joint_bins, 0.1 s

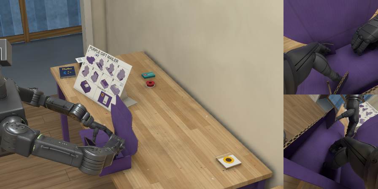R joints 73 35 -102 87 99 -36 -42, 503 -58 795, 6 -1 -100, 12 99 0, 40, tips 13 13 105, 18 65 105, 3 66 105, -10 66 102, -23 68 92. L joints 38 42 -61 110 30 -55 72, 505 75 824, 0 -42 -91, -100 1 0, 81, tips 13 10 103, 17 -89 104, 3 -91 105, -11 -92 101, -24 -90 84. Torso joints 707. Base. Camera -15 -1616 2118, 35 79 -50, 92 -40 0

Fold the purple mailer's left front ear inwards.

128 128 128 128 128 128 128 158 128 128 128 128 128 128 128 128 128 128 128 128 128 128 128 127 139 130 130 136 136 122 255 128 128 128 128 128 128 128 128 128 128 128 128 128 128 128 128 128 128 128
